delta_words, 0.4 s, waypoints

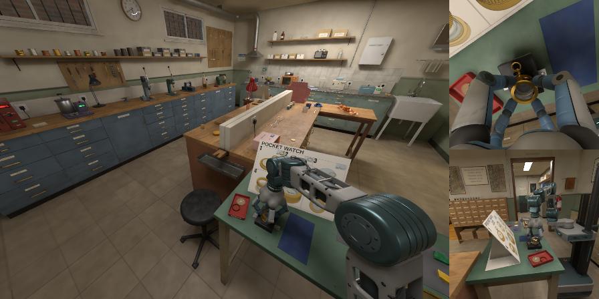R 194 589 421, 0 100 0, -19 0 -98, 50, tips 0 -35 157, 35 0 157, 0 35 157, -34 0 157. Base. Camera 658, 0 52 85, 100 0 0

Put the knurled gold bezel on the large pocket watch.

R down 10 close 14t500508498i488500496m500488496r512500496 B500500500
